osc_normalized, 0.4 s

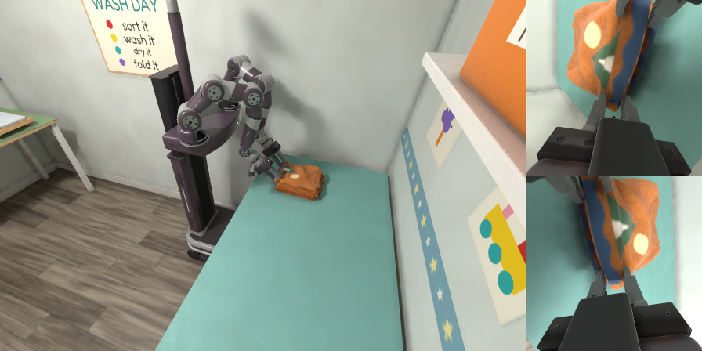R 411 -39 850, 69 14 -71, 72 -5 69, 32. L 409 97 852, 70 -8 -71, -71 -5 -70, 30. Base. Camera 670 -1005 1662, -25 74 -63, 95 32 0

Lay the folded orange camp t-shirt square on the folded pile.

[-0.098, -0.098, 0.267, 0.000, 0.005, -0.001, -0.07, -0.096, 0.098, 0.268, 0.001, 0.005, 0.000, -0.06, 0.000, 0.000, 0.000]
